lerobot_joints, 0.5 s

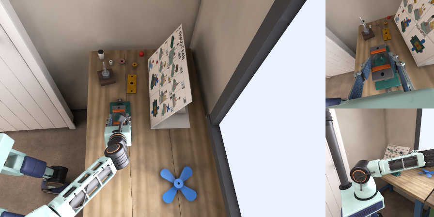R joints 33 80 74 96 -29 43 107, 487 327 117, -19 77 -61, 97 24 -1, 57. Torso joints 356. Base. Camera 657 -104 1058, 1 48 -88, 99 13 8
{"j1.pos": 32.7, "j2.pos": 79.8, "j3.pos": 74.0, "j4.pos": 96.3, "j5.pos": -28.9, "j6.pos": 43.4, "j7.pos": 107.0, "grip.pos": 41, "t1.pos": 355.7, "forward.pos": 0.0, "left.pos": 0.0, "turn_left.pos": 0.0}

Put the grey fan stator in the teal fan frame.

{"j1.pos": 32.6, "j2.pos": 80.9, "j3.pos": 73.1, "j4.pos": 96.1, "j5.pos": -29.1, "j6.pos": 42.8, "j7.pos": 105.9, "grip.pos": 31, "t1.pos": 355.9, "forward.pos": 0.0, "left.pos": 0.0, "turn_left.pos": 0.0}
